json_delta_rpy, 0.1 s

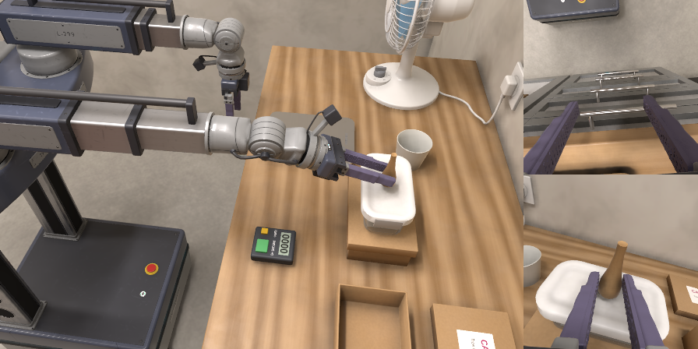R 868 -131 1061, 93 10 -36, 15 -98 11, 28. L 516 170 907, 0 0 -100, 0 100 0, 80. Camera 722 -734 1690, -10 67 -74, 99 14 0

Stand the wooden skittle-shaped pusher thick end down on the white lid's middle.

{"right": {"position": {"x": 0.1, "y": -0.2, "z": -0.3}, "grip": 0.32}}
